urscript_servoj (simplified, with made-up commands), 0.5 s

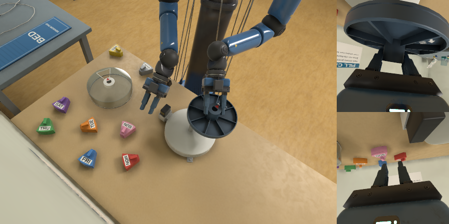R joints -11 -20 104 -35 -42 47, 461 -231 904, 74 -25 -63, 32 95 0, 30. L joints -46 -9 107 -47 -67 62, 469 30 986, 81 13 -57, -16 99 0, 51. Torso joints 806. Base. Camera 927 -114 1677, -52 -3 -85, -17 98 7
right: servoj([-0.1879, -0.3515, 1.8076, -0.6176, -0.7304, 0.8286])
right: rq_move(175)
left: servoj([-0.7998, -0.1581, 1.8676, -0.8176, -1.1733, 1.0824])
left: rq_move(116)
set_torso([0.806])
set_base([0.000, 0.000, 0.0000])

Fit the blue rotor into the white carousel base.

right: servoj([-0.2011, -0.3528, 1.8109, -0.6299, -0.7395, 0.8431])
left: servoj([-0.7952, -0.1662, 1.8766, -0.8154, -1.1686, 1.0810])
left: rq_move(143)
set_base([0.023, -0.107, 0.1162])
